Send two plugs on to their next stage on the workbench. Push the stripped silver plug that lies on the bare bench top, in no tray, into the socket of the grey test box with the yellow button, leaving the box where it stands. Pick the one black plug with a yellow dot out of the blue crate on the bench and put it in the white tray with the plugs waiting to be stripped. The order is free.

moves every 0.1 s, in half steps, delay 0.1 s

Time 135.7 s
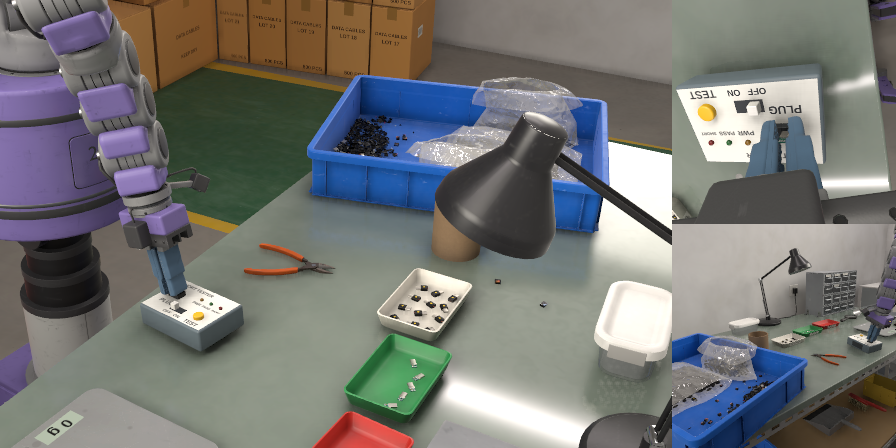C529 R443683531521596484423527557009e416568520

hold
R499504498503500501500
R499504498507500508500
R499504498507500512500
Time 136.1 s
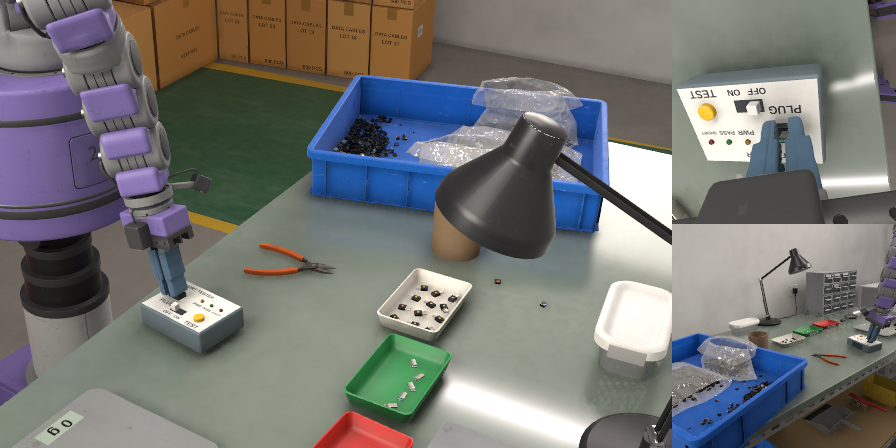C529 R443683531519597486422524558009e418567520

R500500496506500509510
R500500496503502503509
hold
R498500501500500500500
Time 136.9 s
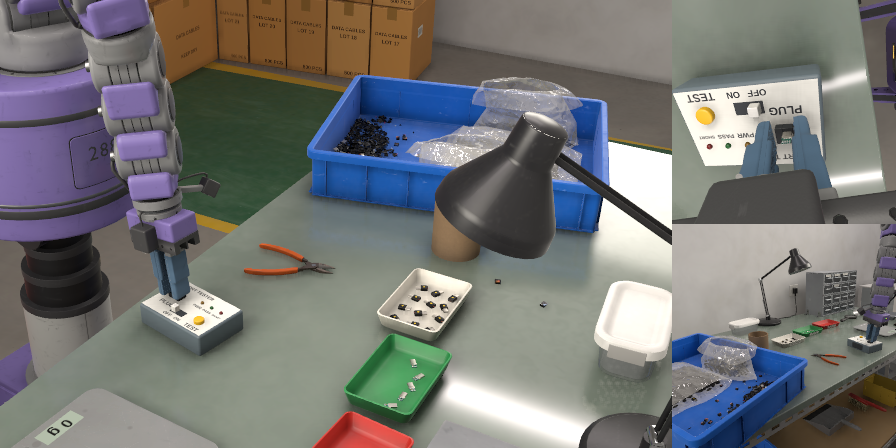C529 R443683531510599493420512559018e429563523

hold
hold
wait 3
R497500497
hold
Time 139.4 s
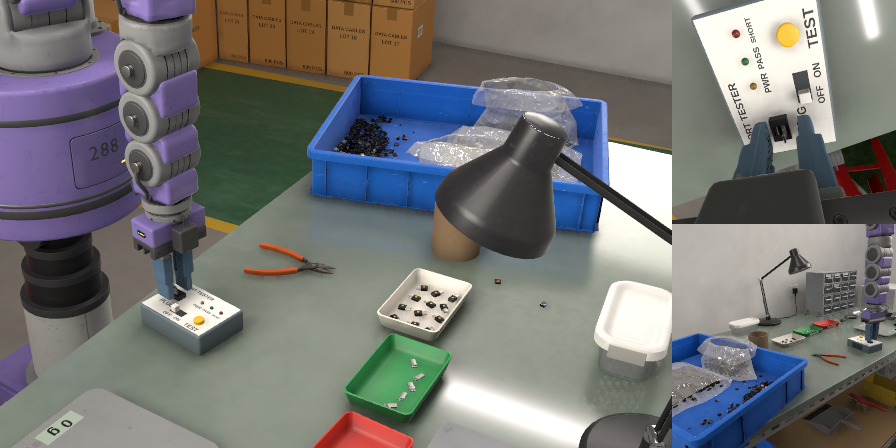C529 R443683531500600500435500424024e443560529

hold
hold
R497500499498502501489
R495502498
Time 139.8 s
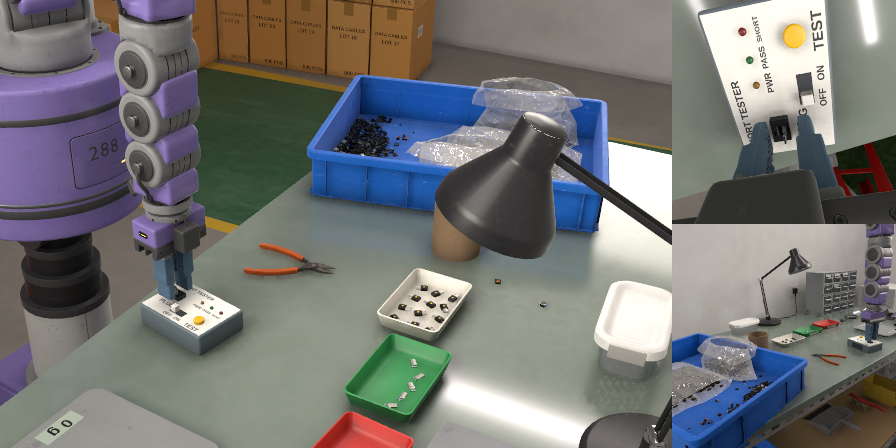C529 R443683531500600500437500422024e443560529

R497504499
hold
R498502501500500500488
hold
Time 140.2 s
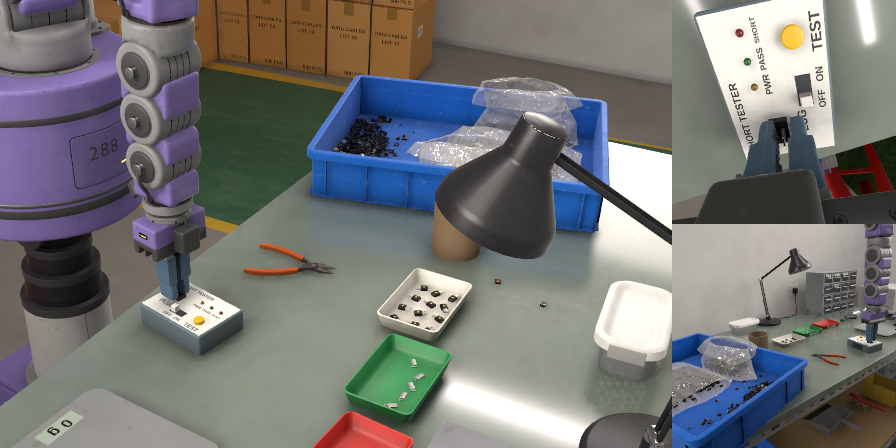C529 R443683531500600499437499423013e444561530

hold
hold
hold
R497500499497500503500
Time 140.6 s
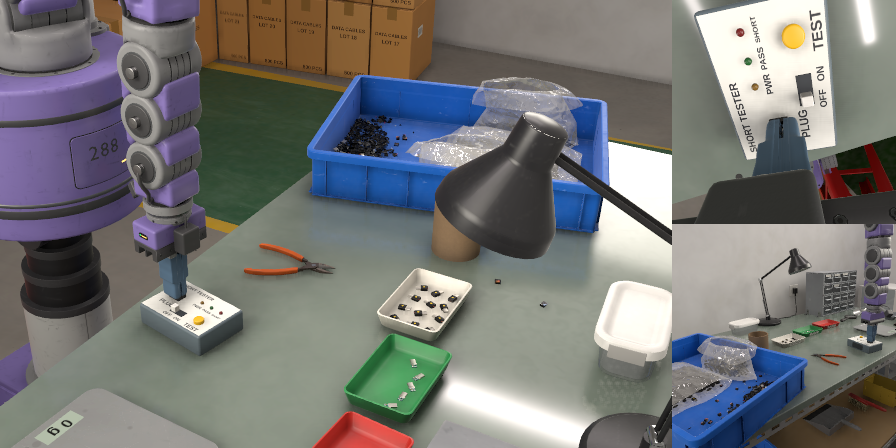C529 R443684531500600499437499422002e444561530

R497502499492500507500
R497502499487502510500
R497502499486500512500
R497502499484500513500
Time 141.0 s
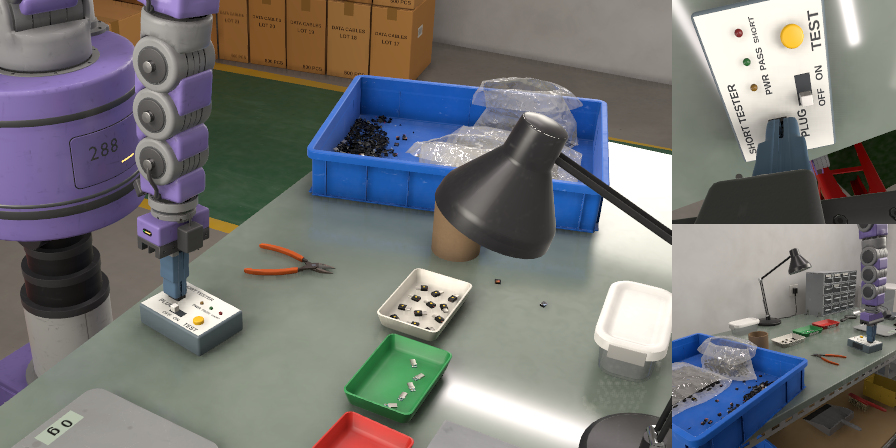C529 R443683531495600493437491423002e450561536

R497504499482500514500
R496506500483500516500
R496506500483500516500
R496506500482500514500
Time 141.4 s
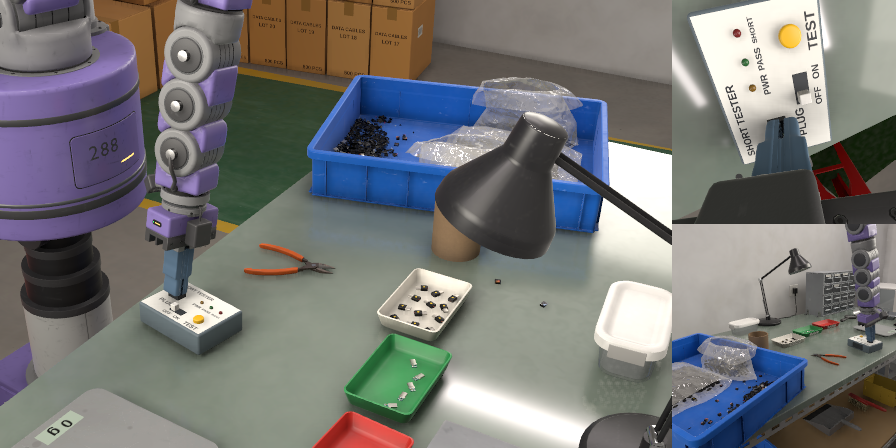C529 R443683531485597482438476425003e461563550

R497506499484500513500
hold
R498508501
hold
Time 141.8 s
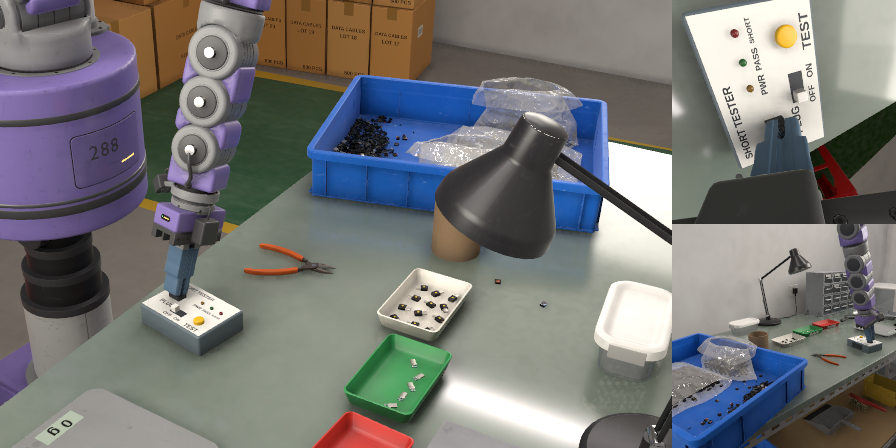C529 R443683531479594474440466427004e467567562

hold
R496510500
R496514500499500503500
R496514500497500503500
R496514500493500505500
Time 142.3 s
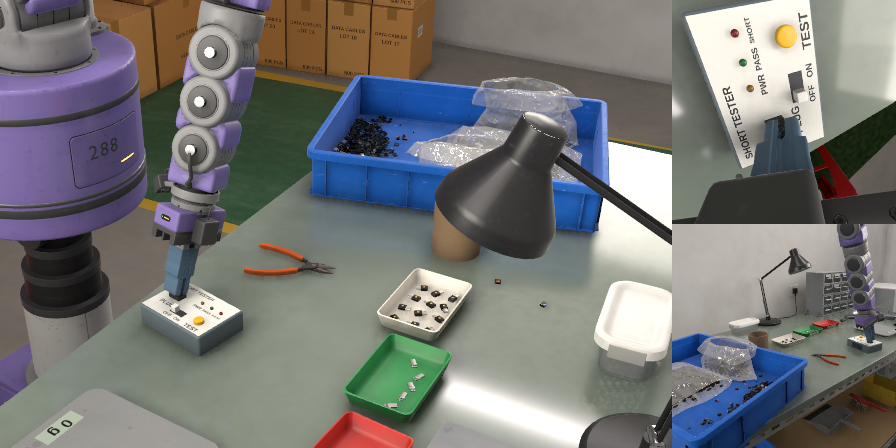C529 R443683531479594473440466427004e467567563

R496514500490500508500
R497514499489500511500
R497514499490500508500
R497514499490500508500
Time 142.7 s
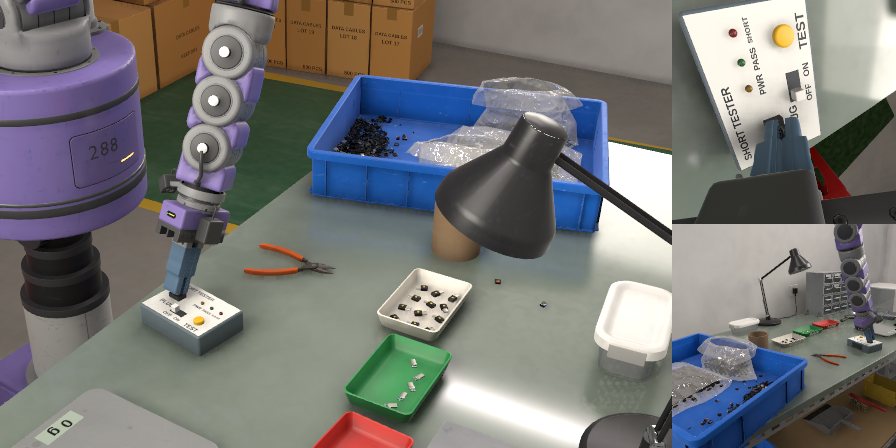C529 R443683531473591467442458430004e470570570

hold
hold
hold
R497514499505500496500
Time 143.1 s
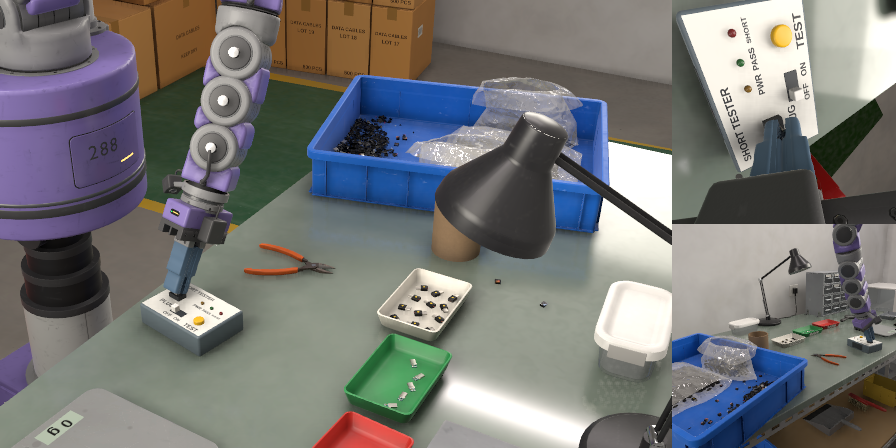C529 R443682531471589464444454432005e471572576

R498512501512500491500
R498510501516502487500
R497510499519502484500
R497510499521500483500
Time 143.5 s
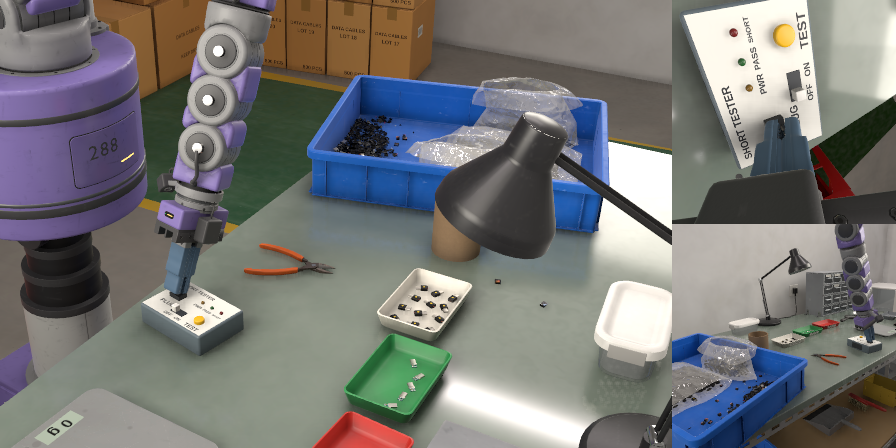C529 R443683532478593472440464428004e469569568

R497508499519500484500
R497508497513500490500
hold
hold
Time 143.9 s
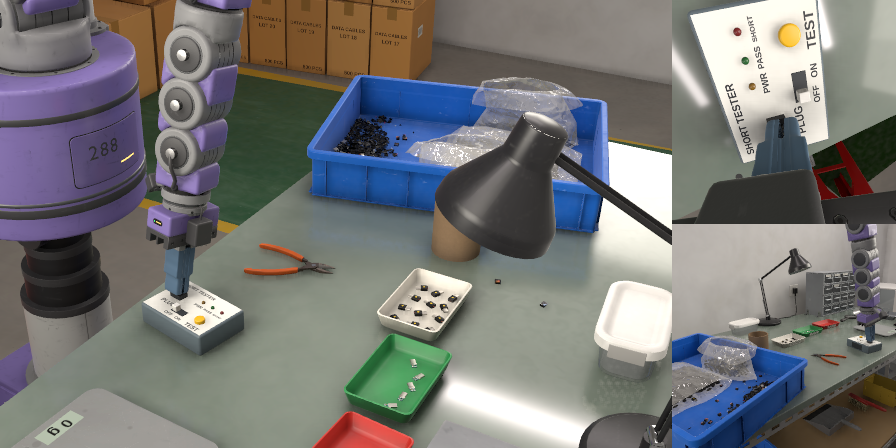C529 R444683532487598484437479425003e460563550

hold
hold
hold
hold
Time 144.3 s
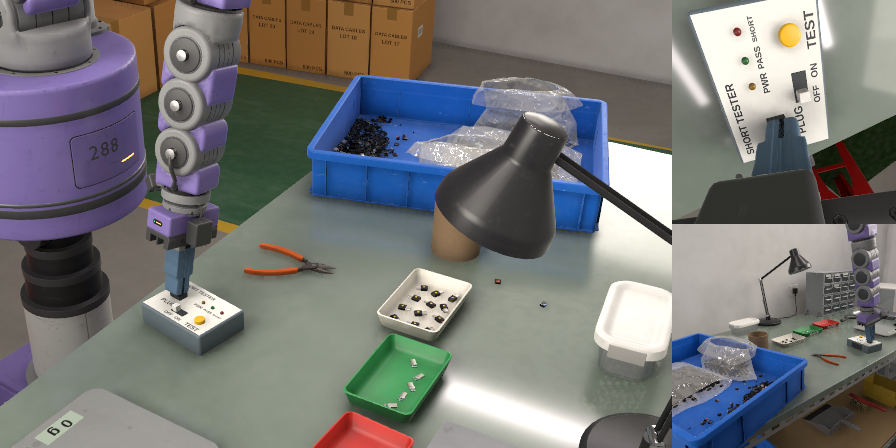C529 R444683532487598484437479425003e460563549

hold
hold
hold
hold
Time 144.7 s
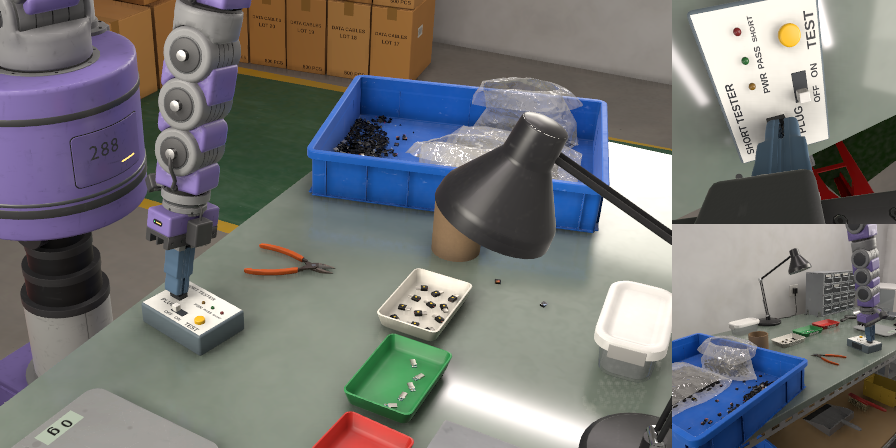C529 R444683532487598484437479425003e460563549

hold
hold
hold
hold
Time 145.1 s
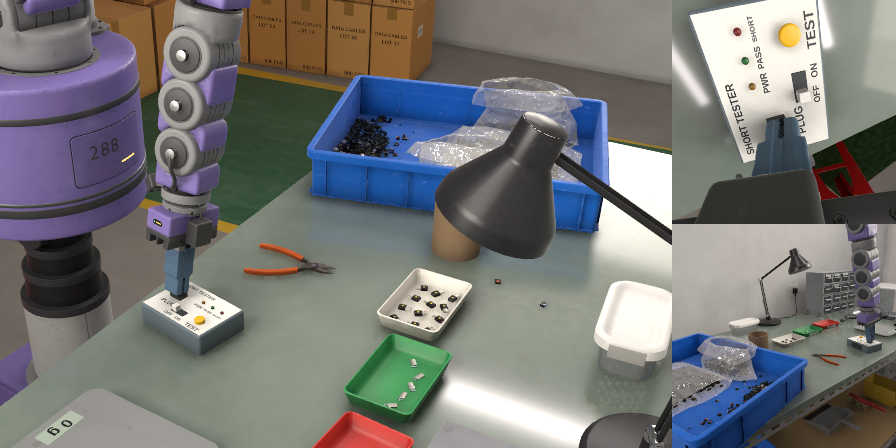C529 R444683532487598484437479425003e460563549

hold
hold
hold
hold
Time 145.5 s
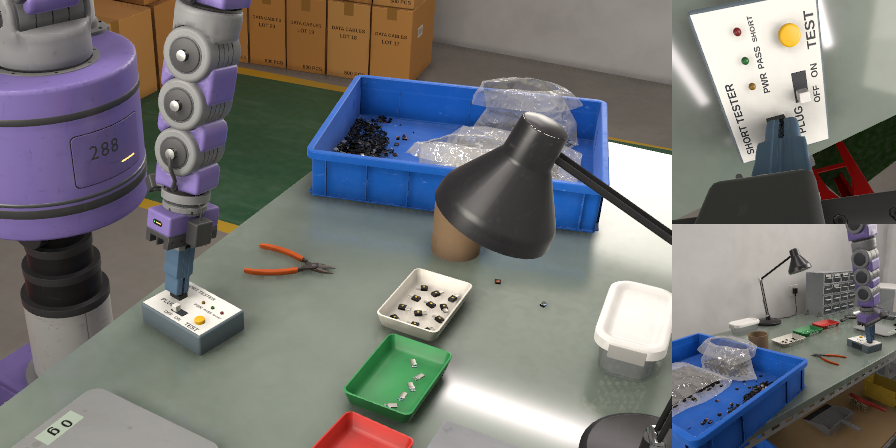C529 R444683532487598484437479425003e460563549

R497508499506500493500
R497508499513502489500
R497510497516502487500
R497512497516500487500
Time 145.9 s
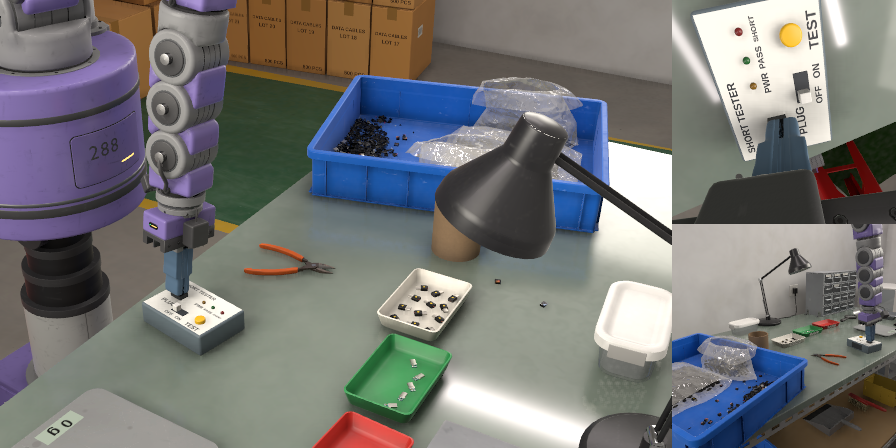C529 R444683532493599491436488424002e455562542

R497512497513500488500
R497512497508500493500
R497512497503500497500
hold
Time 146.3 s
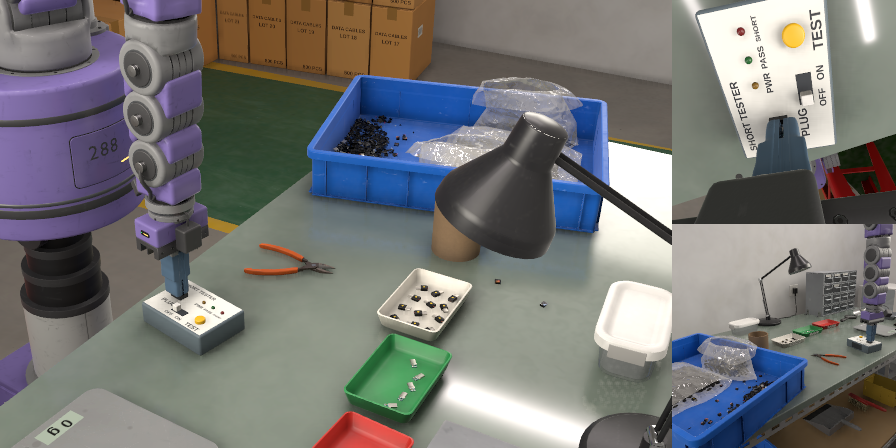C529 R444683532500600499435500424002e445561530

R497508497
R497504499
hold
hold
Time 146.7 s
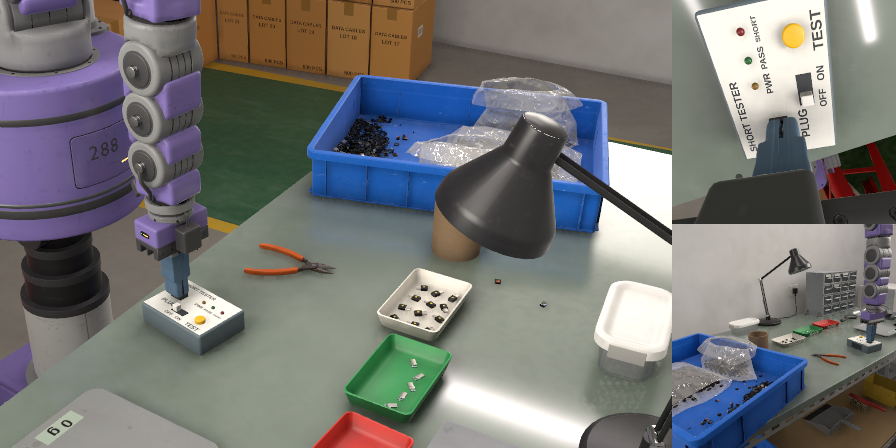C529 R444683532500600499435499424002e444561530

R497504499503500503500
R497502499507500506500
R497502499507500508500
R496502500507500508500
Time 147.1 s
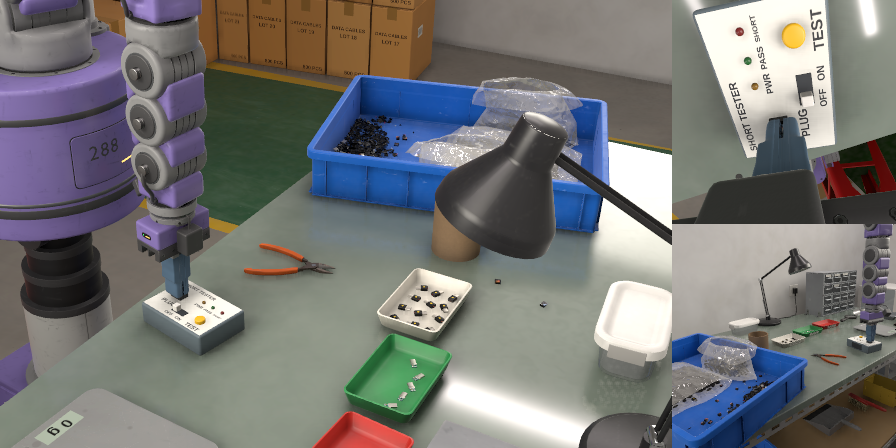C529 R444683532497600502435500424002e444561529

R497502499507500508500
R496502500507500508500
R497502499504500505500
hold
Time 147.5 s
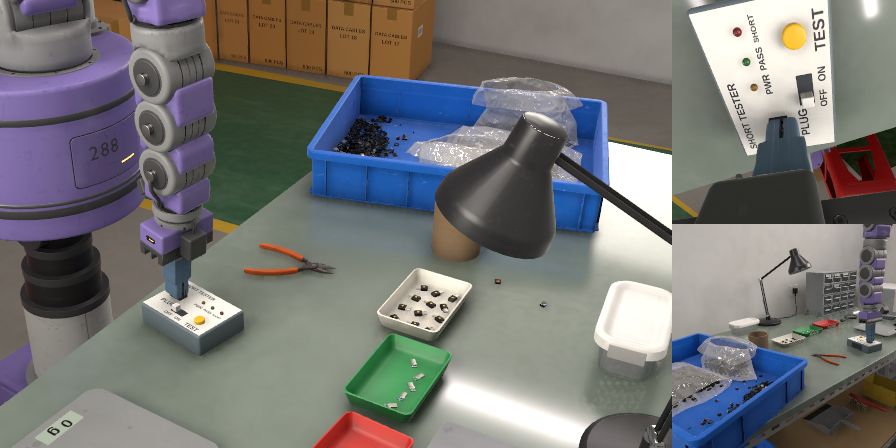C529 R444683531491599507435500424002e445561527

hold
hold
R497502499501500502500
hold
hold
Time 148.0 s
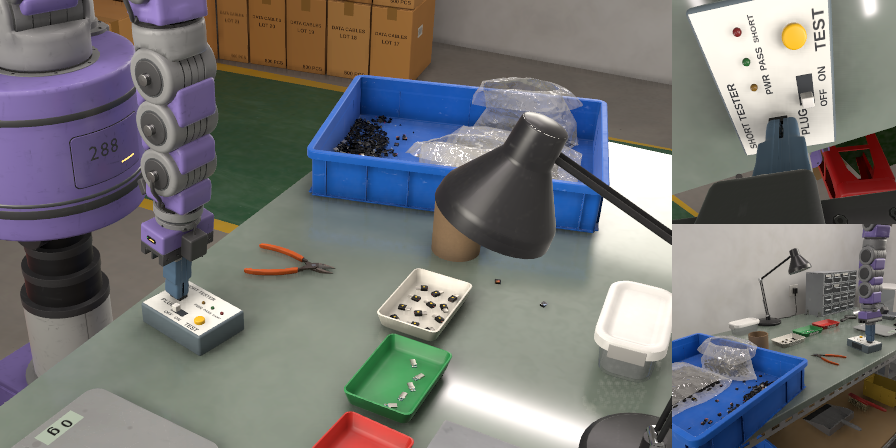C529 R444683531490599508436500424002e446561527

hold
hold
hold
hold
R497502499501500502500
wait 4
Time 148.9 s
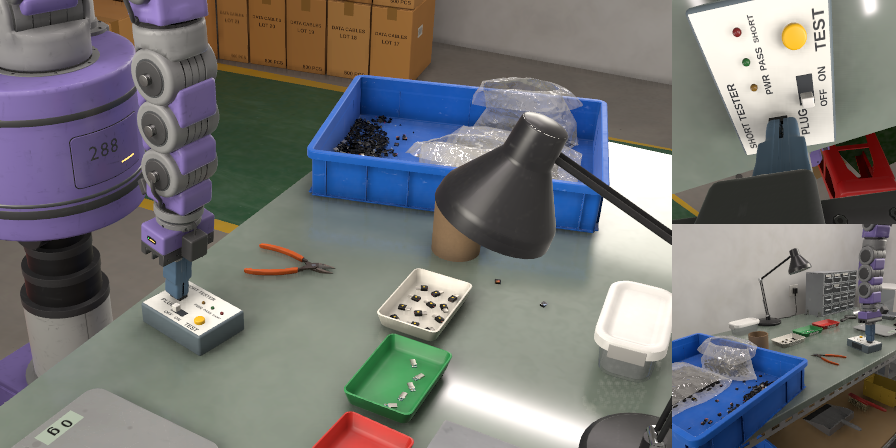C529 R444683531490599508436500424002e446561527

hold
R497502499501500502500
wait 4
R497502499501500502500
hold
hold
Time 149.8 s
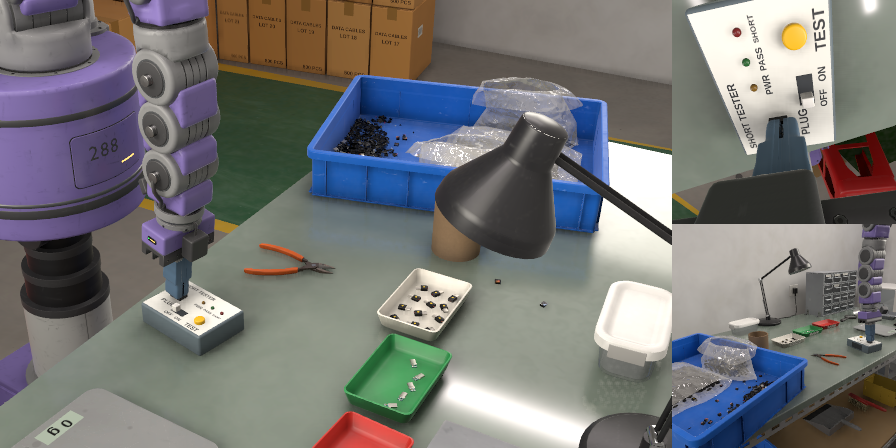C529 R444683531489599508436500424002e446561527

hold
R497502499501500502500
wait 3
R499502498501500502500
hold
hold
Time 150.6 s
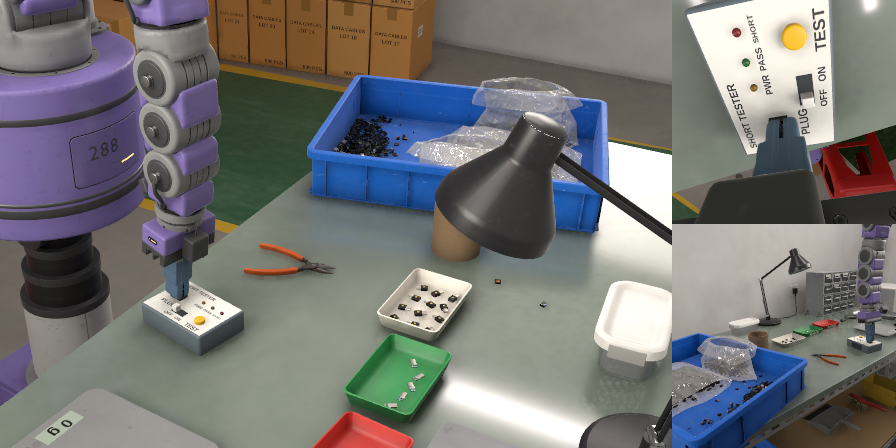C529 R444683531489599509436500424002e446561527

hold
R497502499501500502500
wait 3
R497502499501500502500
hold
hold
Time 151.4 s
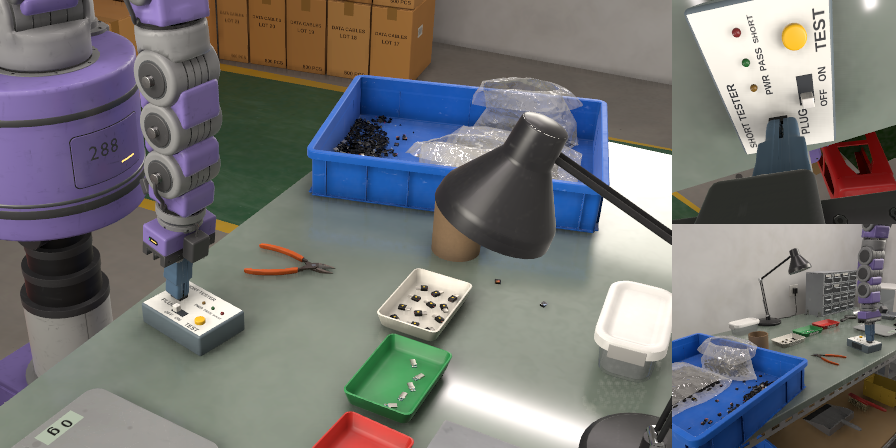C529 R444683531488599509436500424002e446562526

hold
R498502501501500502500
hold
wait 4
R497502499503500501500
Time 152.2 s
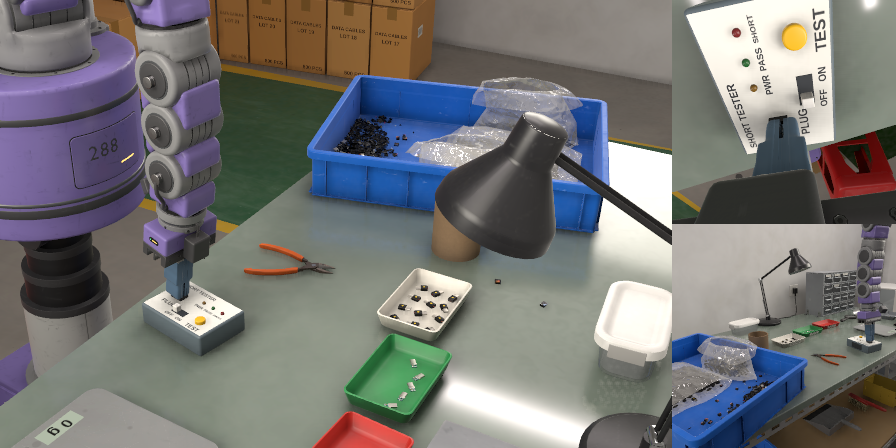C529 R444683531488599510436500424002e446562526

hold
R497504499501500502500
R496504501
hold
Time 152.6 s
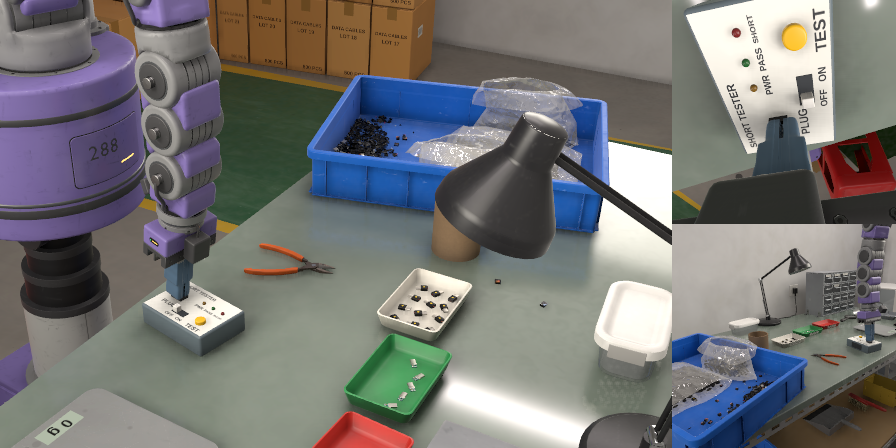C529 R444683531488599510436500423002e446562526

hold
hold
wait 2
R496504501501500504500
hold
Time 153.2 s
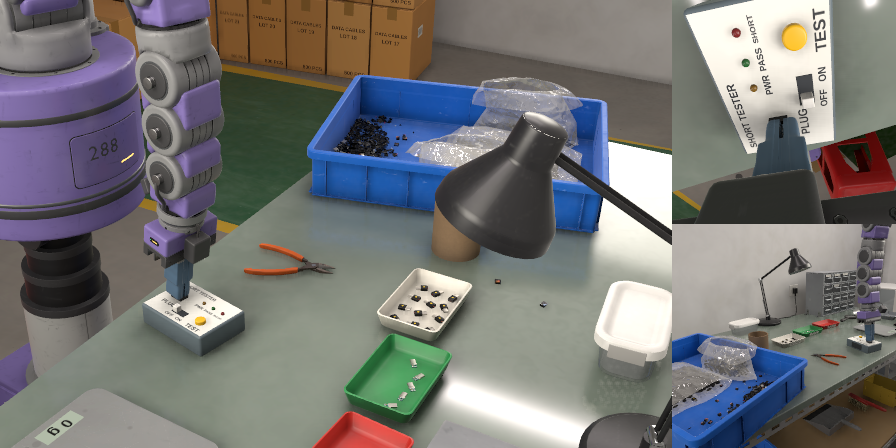C529 R444683531487599510436500424002e446562526

hold
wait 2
R496504501503500501500
hold
hold
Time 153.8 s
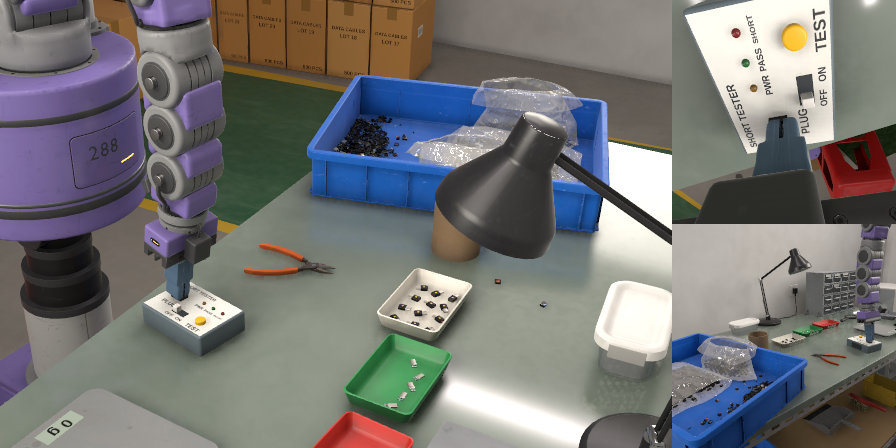C529 R444683531487599511436500423002e447562526

hold
hold
hold
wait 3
R498504501501500504500
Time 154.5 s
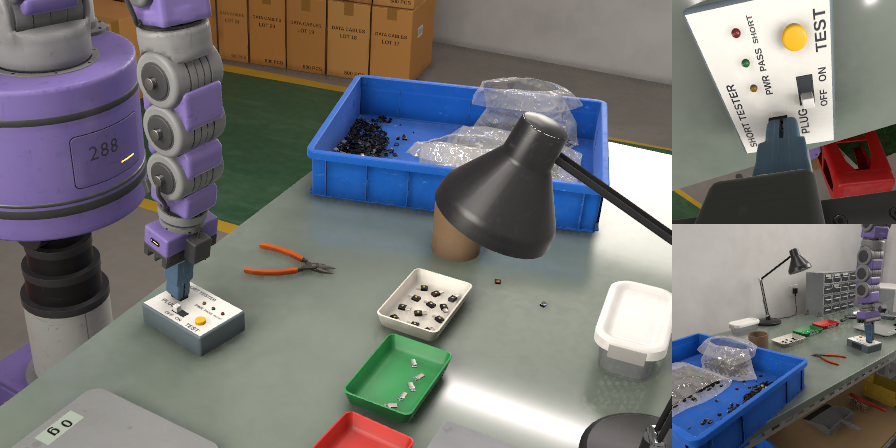C529 R444683531487598511436500423002e447562526

hold
hold
hold
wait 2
R497504499503500501500
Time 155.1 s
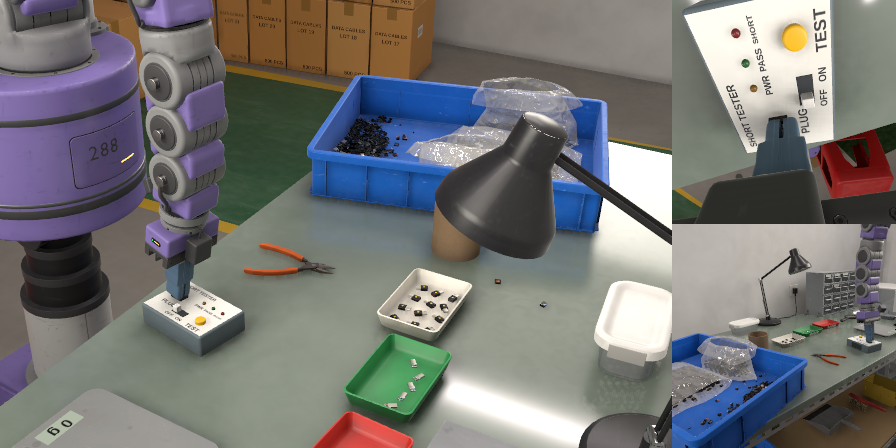C529 R444683531485598511436499423002e447562526

hold
hold
hold
hold
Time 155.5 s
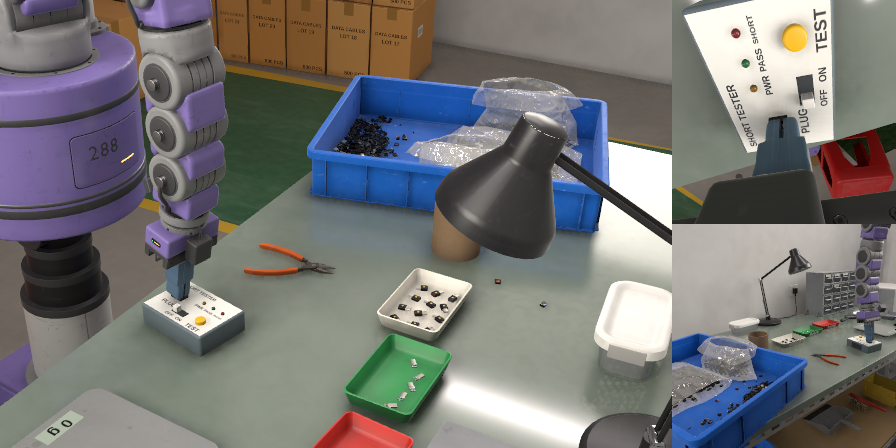C529 R444683531485598512436500423002e447562526

hold
R497504499501500502500
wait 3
R497502499501500502500
hold
hold
R497502499501500502500
hold
hold
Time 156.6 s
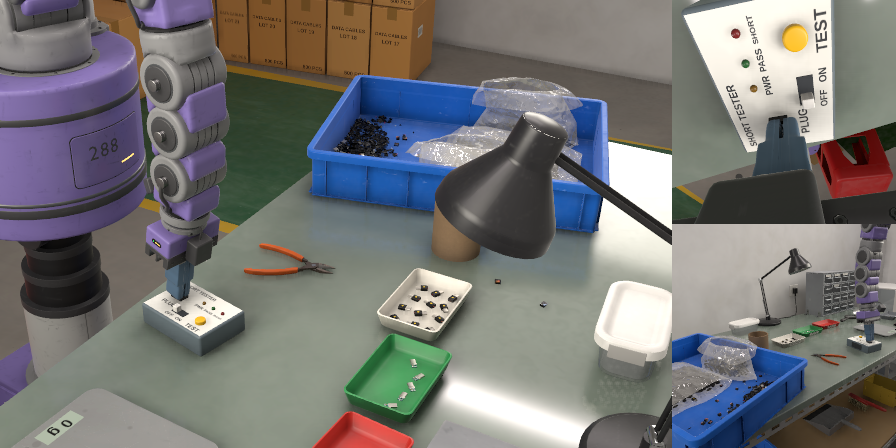C529 R444683531484598513436500423002e447562525

hold
R497502499501500502500
hold
hold
R497502499501500502500
hold
R497502499501500504500
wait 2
